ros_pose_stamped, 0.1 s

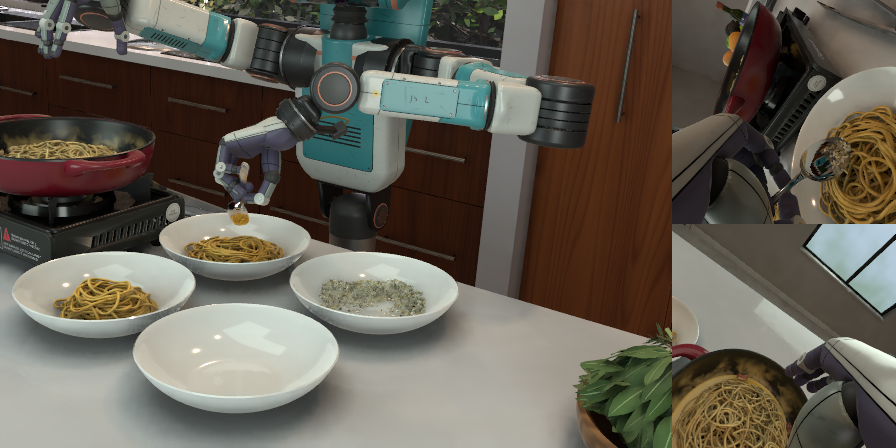R 559 -131 306, 0 0 -100, 99 -17 0, 93, tips 15 -10 122, 21 103 119, 4 105 123, -13 105 119, -28 101 98. L 523 137 114, 41 2 -91, -24 97 -9, 0, tips 18 -32 105, 20 -49 107, 6 -31 89, -8 -32 100, -18 -32 71. Camera 1411 924 490, -78 -54 -32, -58 81 5
right_pose: {position: {x: 0.5588, y: -0.1305, z: 0.3062}, orientation: {x: -0.764, y: -0.645, z: 0.000, w: 0.000}}
right_gripper: {position: 0.0931}
right_thumb: {thumb_x: 0.0148, thumb_y: -0.0097, thumb_z: 0.1220}
right_index: {index_x: 0.0213, index_y: 0.1034, index_z: 0.1191}
right_middle: {middle_x: 0.0039, middle_y: 0.1051, middle_z: 0.1229}
right_ring: {ring_x: -0.0125, ring_y: 0.1054, ring_z: 0.1195}
right_little: {little_x: -0.0284, little_y: 0.1015, little_z: 0.0984}
left_pose: {position: {x: 0.5229, y: 0.1369, z: 0.1139}, orientation: {x: -0.125, y: 0.969, z: -0.017, w: 0.211}}
left_gripper: {position: 0.0000}
left_thumb: {thumb_x: 0.0179, thumb_y: -0.0319, thumb_z: 0.1046}
left_index: {index_x: 0.0204, index_y: -0.0492, index_z: 0.1074}
left_middle: {middle_x: 0.0057, middle_y: -0.0307, middle_z: 0.0893}
left_ring: {ring_x: -0.0081, ring_y: -0.0323, ring_z: 0.1001}
left_little: {little_x: -0.0182, little_y: -0.0320, little_z: 0.0710}

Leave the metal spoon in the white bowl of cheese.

right_pose: {position: {x: 0.5594, y: -0.1299, z: 0.3061}, orientation: {x: -0.763, y: -0.646, z: 0.000, w: 0.000}}
left_pose: {position: {x: 0.5176, y: 0.1378, z: 0.1188}, orientation: {x: -0.123, y: 0.941, z: -0.033, w: 0.312}}
left_thumb: {thumb_x: 0.0174, thumb_y: -0.0328, thumb_z: 0.1037}
left_index: {index_x: 0.0210, index_y: -0.0456, index_z: 0.1058}
left_middle: {middle_x: 0.0049, middle_y: -0.0343, middle_z: 0.0958}
left_ring: {ring_x: -0.0066, ring_y: -0.0280, ring_z: 0.0947}
left_little: {little_x: -0.0182, little_y: -0.0321, little_z: 0.0711}
